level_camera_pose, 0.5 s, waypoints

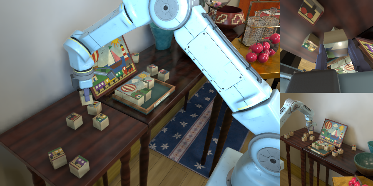R -181 499 694, 0 100 0, -37 0 93, 38. Base. Camera 595, 1 57 82, 100 -1 0
R455625423500600500463500593038 B500500500

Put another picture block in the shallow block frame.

R491625446501600499524501597029
